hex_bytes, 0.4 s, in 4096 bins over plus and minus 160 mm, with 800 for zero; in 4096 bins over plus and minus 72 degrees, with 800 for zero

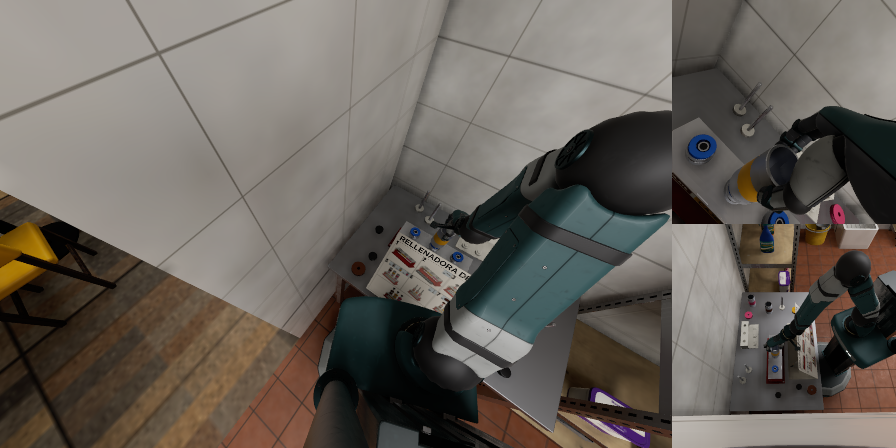R 395 698 381, 0 100 0, 51 0 86, 45, tips 15 16 124, 25 76 125, 7 76 125. Base. Camera 931, 0 86 51, 100 0 0

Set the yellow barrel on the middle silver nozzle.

80080D81E8107FD7FBB02800800800800800800800800800800800800
